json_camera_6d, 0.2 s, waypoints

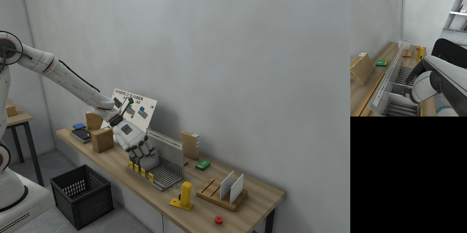R -117 166 1140, 38 72 58, 59 29 -75, 6, tips 21 46 176, 23 84 178, 9 62 100, -14 57 90, -30 56 80. Base. Camera 643, -3 -94 -35
{"arm": {"position": [-0.117, 0.166, 1.140], "rotation": [0.714, -0.627, 0.311, 0.587, 0.295, -0.754], "gripper": 0.006, "thumb": [0.021, 0.046, 0.176], "index": [0.023, 0.084, 0.178], "middle": [0.009, 0.062, 0.100], "ring": [-0.014, 0.057, 0.090], "little": [-0.030, 0.056, 0.080]}, "base": [0.000, 0.000, 0.000]}

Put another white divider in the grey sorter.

{"arm": {"position": [-0.117, 0.159, 1.138], "rotation": [0.714, -0.627, 0.311, 0.587, 0.294, -0.754], "gripper": 0.004, "thumb": [0.021, 0.048, 0.176], "index": [0.022, 0.085, 0.178], "middle": [0.009, 0.061, 0.105], "ring": [-0.014, 0.058, 0.092], "little": [-0.030, 0.056, 0.083]}, "base": [0.000, 0.000, 0.000]}
